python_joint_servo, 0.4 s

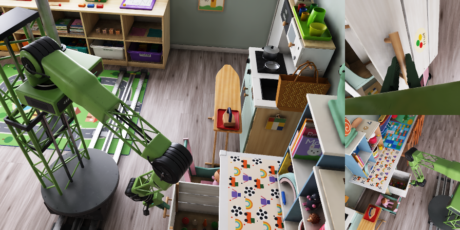R joints 10 107 109 -18 -77 75, 634 -27 378, 67 19 -71, -69 -20 -70, 15. Torso joints 816. Base. Camera 963 -737 1891, -28 65 -71, 92 40 0
arm.servo_j([0.178, 1.864, 1.897, -0.323, -1.352, 1.305])
arm.gripper.move(0.015)
torso.move(0.816)
base.move(0.000, 0.000, 0.000)

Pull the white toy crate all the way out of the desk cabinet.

arm.servo_j([0.227, 1.891, 1.952, -0.340, -1.393, 1.252])
arm.gripper.move(0.000)
